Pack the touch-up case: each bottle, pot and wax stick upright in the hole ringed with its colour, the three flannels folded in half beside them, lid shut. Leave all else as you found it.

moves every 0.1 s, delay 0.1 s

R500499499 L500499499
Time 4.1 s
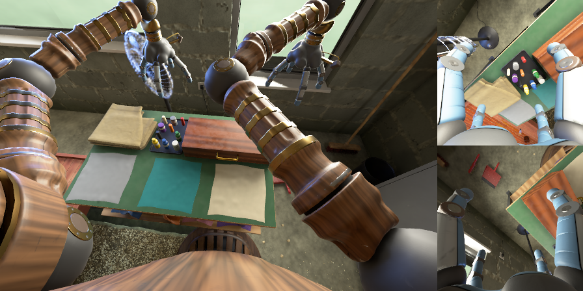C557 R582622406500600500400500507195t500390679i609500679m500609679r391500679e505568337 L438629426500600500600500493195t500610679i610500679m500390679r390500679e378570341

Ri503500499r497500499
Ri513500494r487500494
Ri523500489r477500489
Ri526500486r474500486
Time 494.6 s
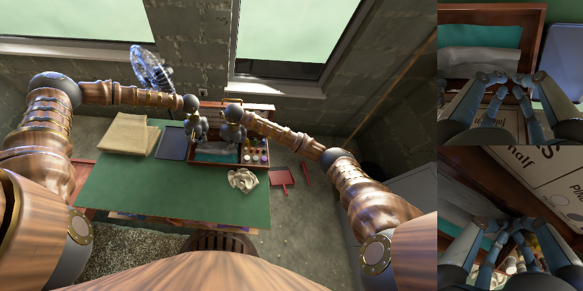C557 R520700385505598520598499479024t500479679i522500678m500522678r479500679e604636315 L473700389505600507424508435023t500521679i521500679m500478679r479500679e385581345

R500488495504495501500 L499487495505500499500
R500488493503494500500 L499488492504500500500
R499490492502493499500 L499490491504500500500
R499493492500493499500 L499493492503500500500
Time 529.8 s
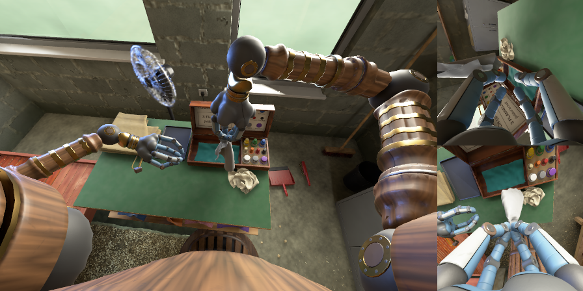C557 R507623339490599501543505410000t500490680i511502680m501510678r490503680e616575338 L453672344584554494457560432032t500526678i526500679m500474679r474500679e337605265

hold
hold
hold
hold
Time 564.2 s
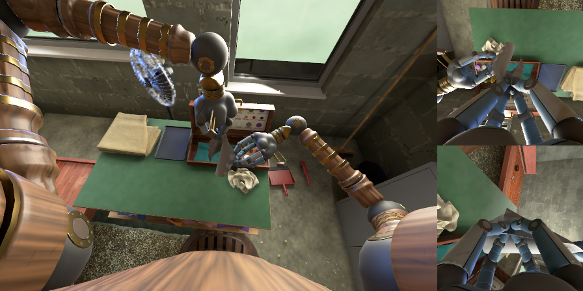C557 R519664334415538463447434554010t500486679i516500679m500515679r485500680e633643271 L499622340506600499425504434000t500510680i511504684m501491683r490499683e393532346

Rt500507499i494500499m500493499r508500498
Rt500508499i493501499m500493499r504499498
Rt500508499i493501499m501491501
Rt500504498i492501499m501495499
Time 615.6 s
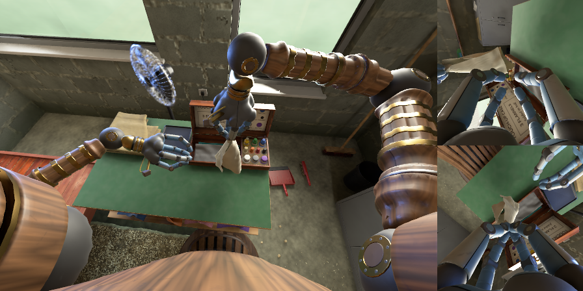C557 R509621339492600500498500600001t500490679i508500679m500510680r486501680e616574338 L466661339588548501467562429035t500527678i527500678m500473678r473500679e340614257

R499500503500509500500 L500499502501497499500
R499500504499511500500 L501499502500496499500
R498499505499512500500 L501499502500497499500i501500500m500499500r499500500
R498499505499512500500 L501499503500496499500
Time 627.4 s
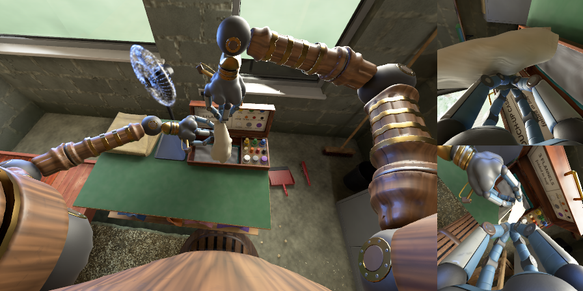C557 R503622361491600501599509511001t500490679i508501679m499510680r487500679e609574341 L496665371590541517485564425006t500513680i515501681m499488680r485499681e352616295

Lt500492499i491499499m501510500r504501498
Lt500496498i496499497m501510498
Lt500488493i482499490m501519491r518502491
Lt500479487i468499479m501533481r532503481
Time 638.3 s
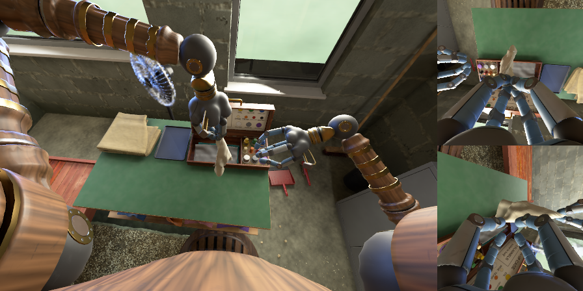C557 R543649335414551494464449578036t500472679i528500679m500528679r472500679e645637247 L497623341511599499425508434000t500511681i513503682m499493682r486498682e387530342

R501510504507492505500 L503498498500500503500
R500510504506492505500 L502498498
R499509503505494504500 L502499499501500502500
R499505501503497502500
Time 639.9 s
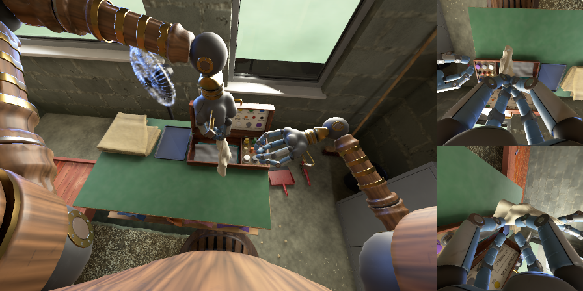C557 R543654337411544488460437566037t500472679i528500679m500529679r472500679e639643249 L499622340506600500425504435000t500511681i513503682m499493682r486498682e393529345

hold
hold
hold
hold
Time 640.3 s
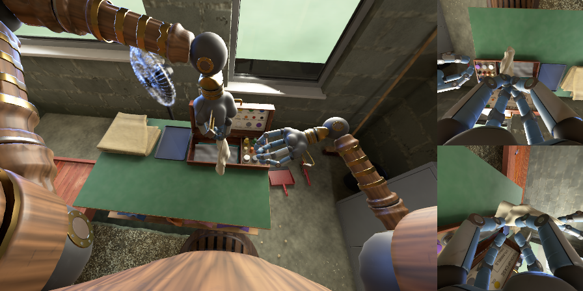C557 R543654337411544488460437566037t500472679i528500679m500529679r472500679e639643249 L499622340506600500425504434000t500511681i513503682m499493682r486498682e393529345

hold
hold
hold
hold
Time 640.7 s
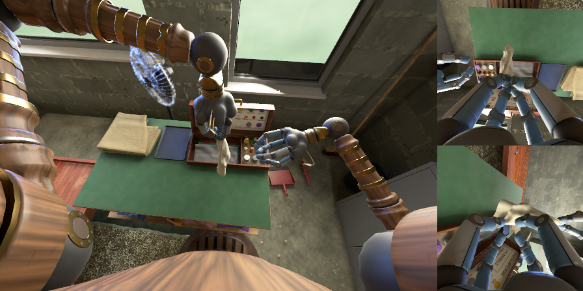C557 R543654337411544488460437566037t500472679i528500679m500529679r472500679e639643249 L499622340506600500425504435000t500511681i513503682m499493682r486498682e393529345

hold
hold
hold
hold
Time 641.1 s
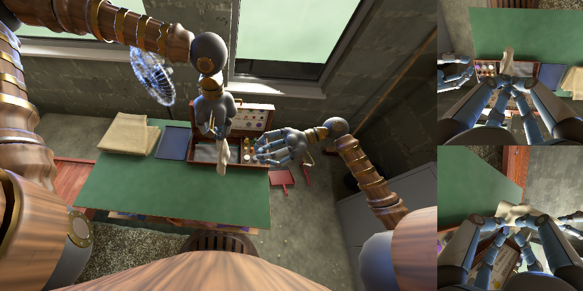C557 R543654337411544488460437566037t500472679i528500679m500529679r472500679e639643249 L499622340506600500425504435000t500511681i513503682m499493682r486498682e393529345

hold
hold
hold
hold
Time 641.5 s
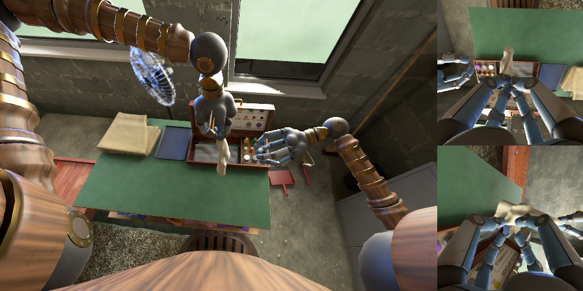C557 R543654337411544488460437566037t500472679i528500679m500529679r472500679e639643249 L499622340506600500425504435000t500511681i513503682m499493682r486498682e393529345

hold
hold
hold
hold
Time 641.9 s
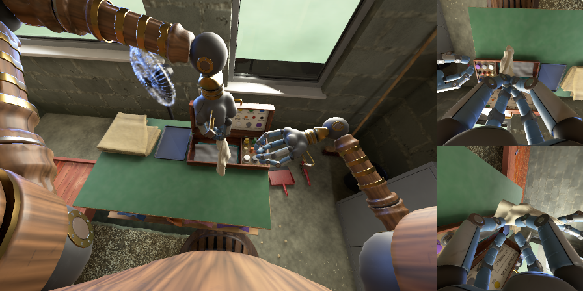C557 R543654337411544488460437566037t500472679i528500679m500529679r472500679e639643249 L499622340506600500425504435000t500511681i513503682m499493682r486498682e393529345

hold
hold
hold
R498500500 L499500500499496500500
R497500501501501500500 L499500502499491500500
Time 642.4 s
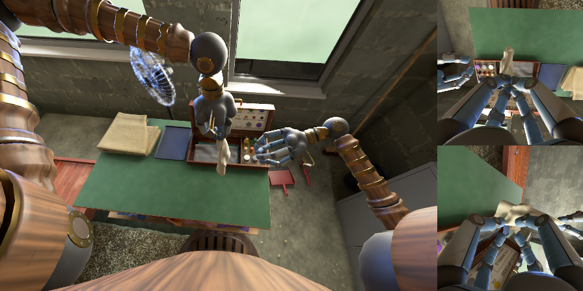C557 R543654337411544488460437566037t500472679i528500679m500529679r472500679e639643249 L499622340506600500425504434000t500511681i513503682m499493682r486498682e393529345

R497499502501503500500 L499500503499489500500
R497499501500503500500e501499498 L498499502500488500500
R496500501500503500500 L498499502500488500500e499507502
R496500502500503500500 L499499503499487500500e497518505
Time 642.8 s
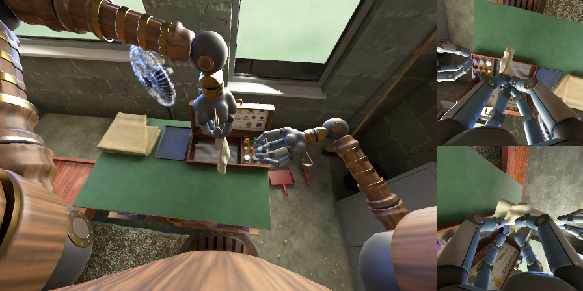C557 R542654339411544491462436567037t500472679i528500679m500529679r472500679e639643248 L499622342506600500438503422000t500511681i513503682m499493683r486498682e393528345

R496499502500503500500 L498500503499487500500
R495499503500504500500 L498500504500487500500
R495500502500504500500 L499499503500486500500
R496500502500504500500 L499499503499485500500
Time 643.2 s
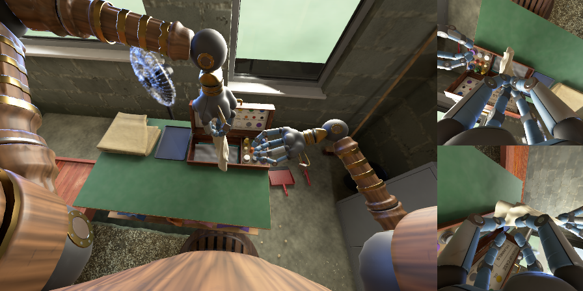C557 R541654340410544496466437569037t500472679i528500679m500529679r472500679e638644247 L499622344506600500455502411000t500511681i513503682m499493683r486497682e392532345

R496499503500504500500 L499500503499485500500
R495499503500504500500 L498500504499485500500
R495500503501504500500 L498499504499485500500
R495500503501505500500m500499500 L498499503499485500500
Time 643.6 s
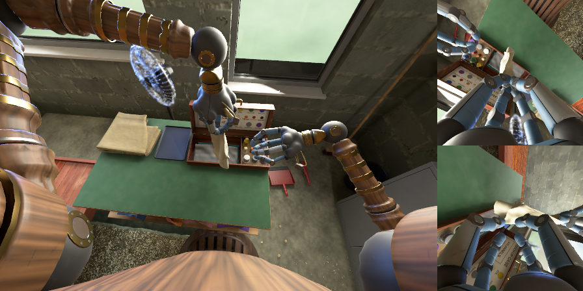C557 R539654342410544501470437571037t500472679i528500679m500529679r472500679e637645246 L499622346506600499477500403000t500511681i513503682m499493683r486497682e392531345

R495499503500505500500 L499500503499484500500
R495500503500504499500 L499500504500484500500e502495500
R494500504500505500500 L499499504500484500500e502493499
R494500503500505500500 L498499504499484500500e502495499
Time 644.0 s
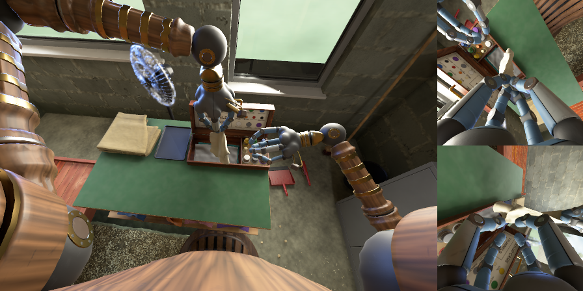C557 R538655344410544508475436573036t500472679i528500679m500528679r472500679e636647244 L499622348506600500502500400000t500511681i513503682m499493683r486497682e392530345

R495499503500505500500 L498500504499484500500
R495499504500505500500 L498500504499484499500e499508502
R494500503500505500500 L499500504499484499500e497518505
R494500503500505499500 L498499504499484500500e500513504
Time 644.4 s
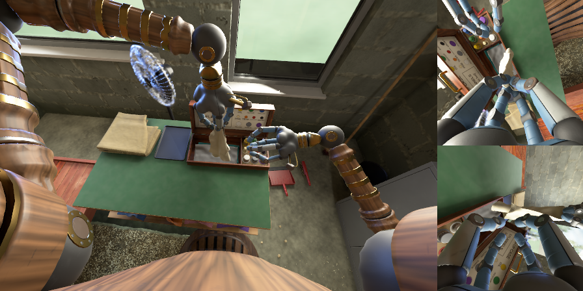C557 R536655347411543514481437575036t500472679i528500679m500528679r472500679e634649242 L498622350507600499527497404000t500510681i513503682m499493683r486497682e392529345

R495499503500505500500 L498499504499484500500e502502501
R496499504501504500500 L499499503500484500500
R495500503501504500500t500501500i499500500r501500500 L499500503500484500500
R494500503500505500500 L499500504499484500500
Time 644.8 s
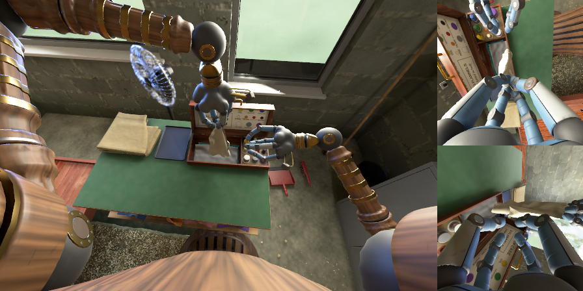C557 R534655349413544521486436576036t500472679i528500679m500528679r472500679e632650241 L498622353506600500550497413000t500510681i513503682m499493683r486497682e392532345

R494499503500505500500 L498499504499484500500
R495500503500504500500 L498499504499484500500
R495500503500504500500 L498500504499484500500e504496500
R495500503500505500500 L498500503499485500500e503494499
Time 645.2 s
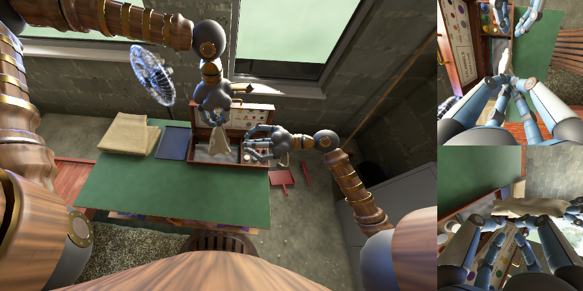C557 R532655351414543527492436577035t500473679i527500678m500528679r472500679e630651239 L498622355506600499570495429000t500510680i513503682m499493683r486497682e392531345

R495500503500505499500 L498499503499486500500
R495499503500504499500 L499499504500486500500
R495499503500503500500 L499499504500486500500
R496500502500503500500 L498500503499486500500
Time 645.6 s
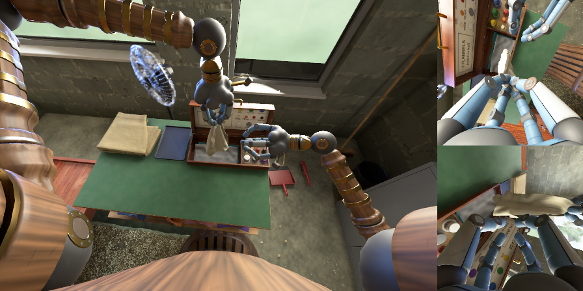C557 R530655353416544532496437577035t500473679i527500678m500528679r473500679e629653239 L498622357506600499584495446000t500510680i513504682m499493683r486497682e393528345

R496500502501504500500 L498500503499487500500
R496499502501504500500 L498499503500487500500
R496499501500503500500 L498499502500487500500e502494499
R496500501500503500500m500499500 L499500502499488500500
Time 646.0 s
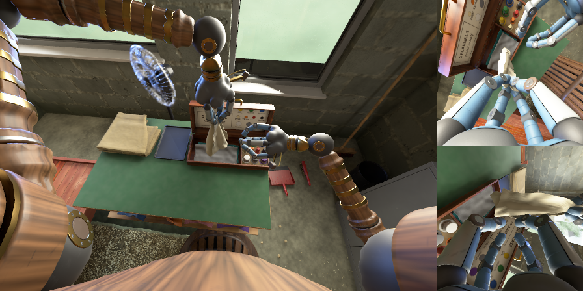C557 R529655355418544537500436577035t500473679i527500678m500528679r473500679e627654237 L498622359506600500593494465000t500510680i513504682m499493683r486497682e393527344

R496500502r501500500e504497502 L499500502499489500500
R497499501500502500500e509493504 L499499502500490499500
R498499500 L499499501500494499500
hold
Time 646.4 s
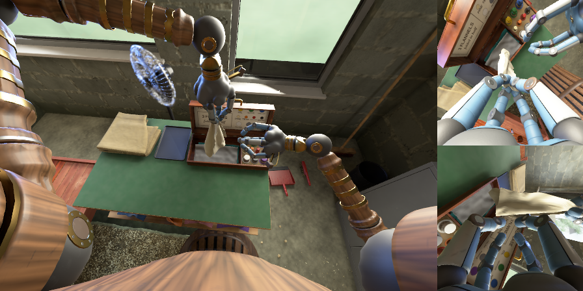C557 R528655356419544539503437577034t500473679i527500678m500527679r473500679e628653238 L498622360507600499598493480000t500510680i513504682m499493683r486497682e394525344

hold
R499500499
hold
hold
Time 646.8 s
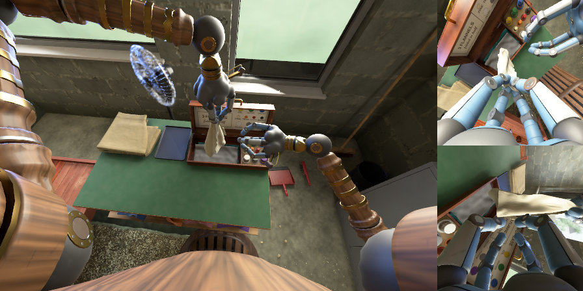C557 R528655356419544539503436577034t500473679i527500678m500527679r473500679e628653238 L498622360507600499598493481000t500510680i513504682m499493683r486497682e394526344

hold
hold
hold
L497499499
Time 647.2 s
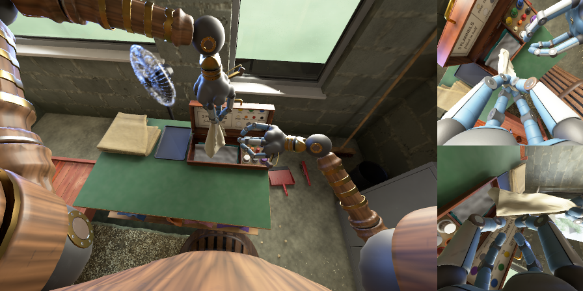C557 R528655356419544539503436577034t500473679i527500678m500527679r473500679e628653238 L498622360507600499598493481000t500510680i513504682m499493683r486497682e394526344

hold
hold
hold
hold
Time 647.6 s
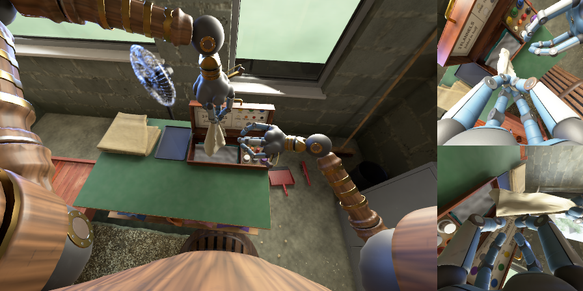C557 R528655356419544539503436577034t500473679i527500678m500527679r473500679e628653238 L498622360507600499598493481000t500510680i513504682m499493683r486497682e393526344

L499500499
hold
hold
hold
hold
